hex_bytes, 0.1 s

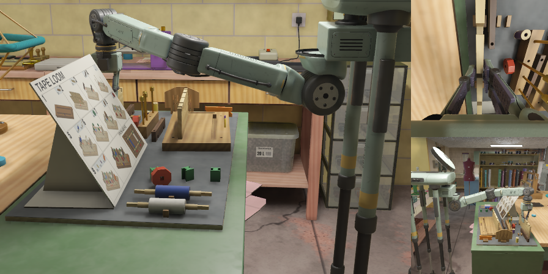R -306 343 1519, 1 100 0, 100 -1 -10, 16. Base. Camera 1306, 0 29 96, 100 0 0

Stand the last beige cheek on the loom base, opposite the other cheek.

800800800800800800FFD800800800
